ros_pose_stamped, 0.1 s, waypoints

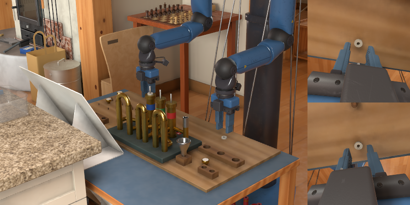R 373 -221 55, 0 0 -100, -1 -100 0, 35. L 391 223 55, 0 0 -100, 1 -100 0, 35. Base. Camera 1668 1336 829, -60 -71 -37, -75 66 -3
right_pose: {position: {x: 0.3725, y: -0.2213, z: 0.0546}, orientation: {x: 1.000, y: -0.004, z: 0.001, w: 0.001}}
right_gripper: {position: 0.0345}
left_pose: {position: {x: 0.3907, y: 0.2229, z: 0.0551}, orientation: {x: 1.000, y: 0.005, z: 0.001, w: 0.000}}
left_gripper: {position: 0.0352}
base: {forward: 0.0000, left: 0.0000, turn_left: 0.000}

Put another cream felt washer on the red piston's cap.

right_pose: {position: {x: 0.3731, y: -0.2212, z: 0.0554}, orientation: {x: 1.000, y: -0.004, z: 0.001, w: 0.001}}
left_pose: {position: {x: 0.3908, y: 0.2229, z: 0.0538}, orientation: {x: 1.000, y: 0.000, z: 0.002, w: 0.000}}
base: {forward: 0.0003, left: 0.0004, turn_left: 0.000}
